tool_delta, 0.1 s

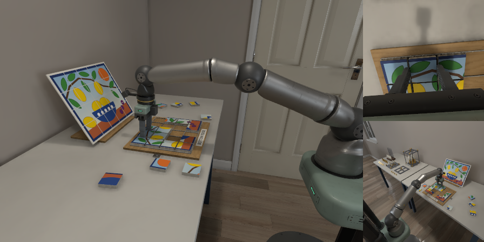R -135 380 804, -4 100 1, 23 0 97, 54. Base. Camera 415, 1 38 92, 100 -2 0

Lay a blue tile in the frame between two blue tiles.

R500500500500500500514 B500500500
